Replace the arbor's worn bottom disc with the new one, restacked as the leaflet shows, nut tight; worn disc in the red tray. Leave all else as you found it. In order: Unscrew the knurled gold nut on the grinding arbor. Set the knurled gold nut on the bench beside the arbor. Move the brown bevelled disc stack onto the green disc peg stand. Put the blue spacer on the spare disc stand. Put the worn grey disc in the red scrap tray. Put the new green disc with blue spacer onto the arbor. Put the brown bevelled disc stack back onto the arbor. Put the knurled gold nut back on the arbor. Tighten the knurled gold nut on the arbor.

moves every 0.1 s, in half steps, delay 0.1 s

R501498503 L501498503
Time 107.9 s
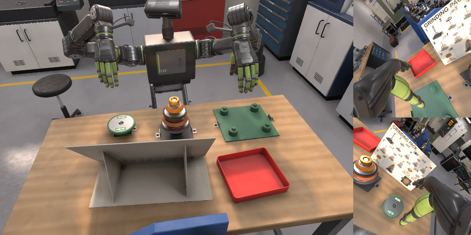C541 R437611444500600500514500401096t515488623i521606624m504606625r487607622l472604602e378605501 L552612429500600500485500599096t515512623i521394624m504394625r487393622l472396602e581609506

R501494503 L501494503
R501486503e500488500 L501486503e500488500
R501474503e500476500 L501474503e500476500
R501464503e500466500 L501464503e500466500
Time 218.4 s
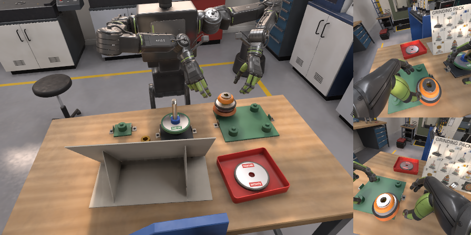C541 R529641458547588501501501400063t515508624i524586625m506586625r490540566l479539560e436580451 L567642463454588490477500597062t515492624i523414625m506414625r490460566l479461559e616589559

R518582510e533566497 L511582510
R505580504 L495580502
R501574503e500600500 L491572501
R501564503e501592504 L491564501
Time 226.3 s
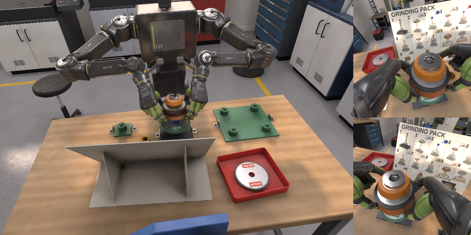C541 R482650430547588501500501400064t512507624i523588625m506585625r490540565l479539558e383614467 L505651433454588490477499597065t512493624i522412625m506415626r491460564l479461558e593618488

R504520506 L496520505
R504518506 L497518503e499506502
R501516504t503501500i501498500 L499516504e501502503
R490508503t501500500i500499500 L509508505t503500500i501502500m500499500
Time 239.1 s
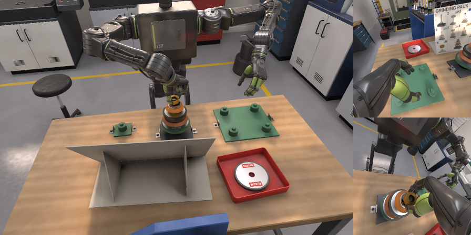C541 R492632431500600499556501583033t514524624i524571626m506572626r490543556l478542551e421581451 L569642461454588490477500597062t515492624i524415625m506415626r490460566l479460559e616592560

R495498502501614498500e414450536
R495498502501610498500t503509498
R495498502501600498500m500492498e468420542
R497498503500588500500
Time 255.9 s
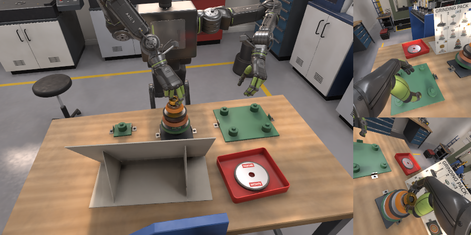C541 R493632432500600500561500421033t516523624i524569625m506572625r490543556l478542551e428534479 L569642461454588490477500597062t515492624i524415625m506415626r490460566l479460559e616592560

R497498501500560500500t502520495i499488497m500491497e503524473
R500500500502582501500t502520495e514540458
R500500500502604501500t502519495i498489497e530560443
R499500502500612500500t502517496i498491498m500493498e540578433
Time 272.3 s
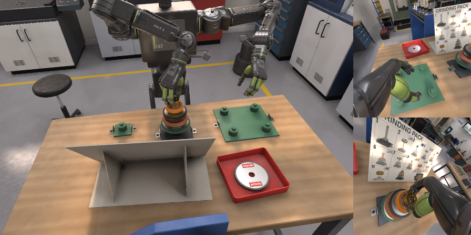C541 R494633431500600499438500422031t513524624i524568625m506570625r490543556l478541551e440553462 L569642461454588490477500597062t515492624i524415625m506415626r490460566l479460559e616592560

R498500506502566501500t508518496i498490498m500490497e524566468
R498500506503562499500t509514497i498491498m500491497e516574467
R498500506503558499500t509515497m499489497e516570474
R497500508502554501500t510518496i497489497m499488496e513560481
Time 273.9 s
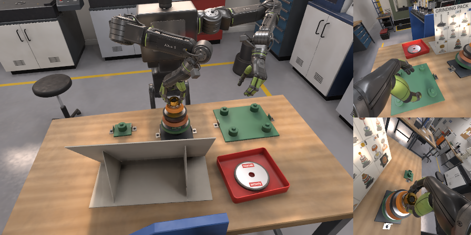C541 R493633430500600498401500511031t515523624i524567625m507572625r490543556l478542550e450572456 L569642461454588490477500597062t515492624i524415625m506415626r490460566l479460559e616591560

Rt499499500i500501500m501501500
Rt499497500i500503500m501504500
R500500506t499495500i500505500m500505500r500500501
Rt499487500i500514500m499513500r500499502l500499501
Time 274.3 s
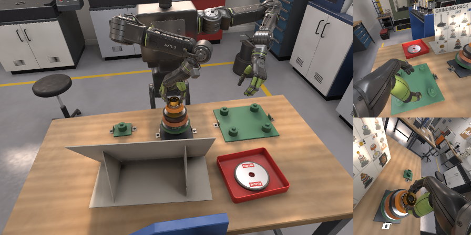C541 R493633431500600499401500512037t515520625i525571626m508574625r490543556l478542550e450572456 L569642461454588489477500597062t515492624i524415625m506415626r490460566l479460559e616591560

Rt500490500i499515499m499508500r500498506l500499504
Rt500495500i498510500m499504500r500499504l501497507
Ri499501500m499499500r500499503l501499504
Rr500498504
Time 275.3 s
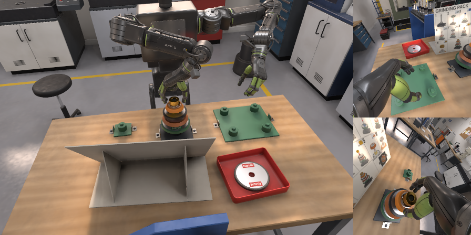C541 R493633431500600500401501512057t514511625i524583626m506583626r490539565l478540558e450573456 L569642461454588489477500597062t515492624i524415625m506415626r490460566l479460559e616592560

R497480503l501499501e508482507
R495464502e508466513
R487448502500500500500t500498500e499456516
R472442503500496500500t500494500i500505500m500505500e482452515
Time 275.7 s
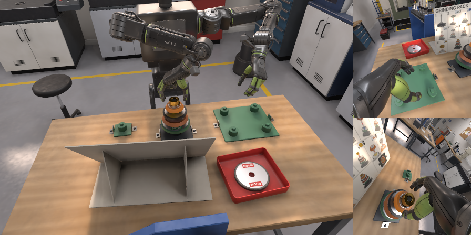C541 R493629431500600500401501512069t515505625i524589626m507589626r490540566l479539559e450569457 L569642461454588489477500597062t515492624i524415625m506415626r490460566l479460559e616592560

R452448504500478500500e456448512
R437460506500456500500e438434521
R424470505500432500500e422414541
R418476505500412500500e398426543
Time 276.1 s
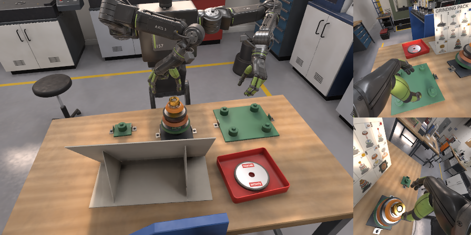C541 R484619432500600500400500495079t515499625i524594626m507594626r490540566l479539559e441556461 L570642461454588490477500597062t515492624i524415625m506415626r490460566l479460559e616591560

R415478507500404500500e373456536
R415478507500404500500e355484534
R418480505500402500500e342514534
R422482505500402500500
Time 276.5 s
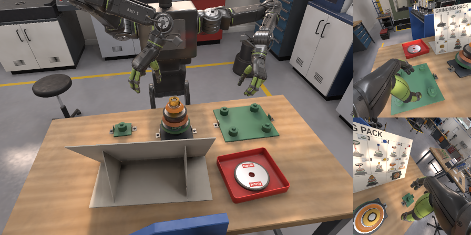C541 R467615433501600500425500433080t515499625i524594626m507594626r490540566l479539559e414546469 L569642461454588489477500597062t515492624i524415625m506415626r490460566l479460559e616592560

R428484505500404500500
R437484506500408500500
R449486506500426500500
R465490505498448499500e432544544
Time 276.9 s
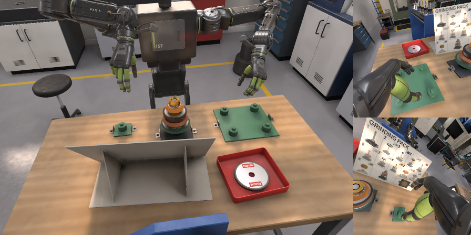C541 R452611433501600500488500401080t515499625i524594626m507594626r490540566l479539559e380557480 L569642461454588489478500597062t515492624i524415625m506415626r490460566l479460559e616591560

R482496502500472500500
hold
hold
hold
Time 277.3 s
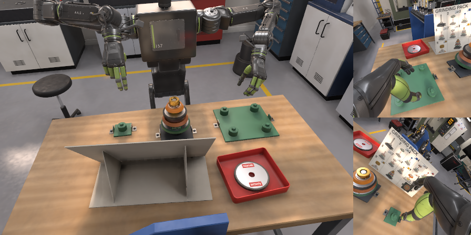C541 R447610434501600500512500401080t515499625i524594626m507594626r490540566l479539559e371563486 L569642461454588489477500597062t515492624i524415625m506415626r490460566l479460559e616591560

hold
hold
hold
hold
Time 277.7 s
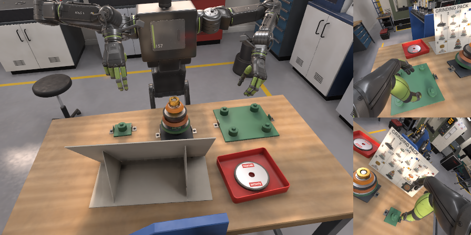C541 R447610434501600500512500401080t515499625i524594626m507594626r490540566l479539559e371563486 L569642461454588490477500597062t515492624i524415625m506415626r490460566l479460559e616591560

hold
hold
hold
hold
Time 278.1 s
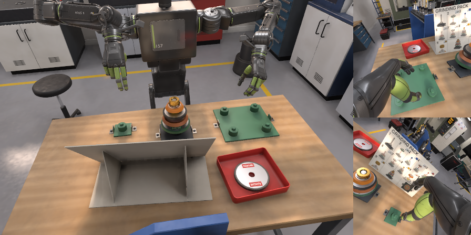C541 R447610434501600500512500401080t515499625i524594626m507594626r490540566l479539559e371563486 L569642461454588490477500597062t515492624i524415625m506415626r490460566l479460559e616591560

done
